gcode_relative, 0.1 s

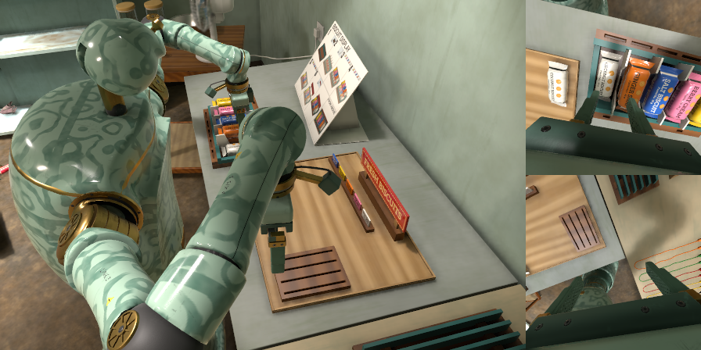R 370 -244 314, 0 0 -100, 0 -100 0, 110. L 322 391 122, 1 -1 -100, -12 99 -1, 49. Base. Camera 335 -679 838, 4 75 -66, 100 -8 -3

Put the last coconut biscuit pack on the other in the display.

T2 G91 G1 X9.4 Y-21.5 Z-4.8 A-0.1 B0.2 C0.2 S49.4
